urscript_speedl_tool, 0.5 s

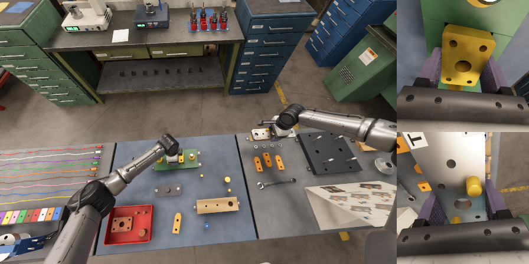R 386 670 338, 0 100 0, -8 0 100, 58. L -127 780 244, 5 100 -6, -8 6 100, 58. Base. Camera 1690, 0 89 46, 100 0 0

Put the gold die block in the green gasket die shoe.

speedl(in_tool([0.000, 0.000, 0.000, 0.00, 0.00, 0.00]), a=5) # right
rq_move(125) # right
speedl(in_tool([-0.002, -0.002, 0.009, -0.12, 0.08, 0.00]), a=5) # left
rq_move(125) # left
set_base([0.000, 0.000, 0.000])
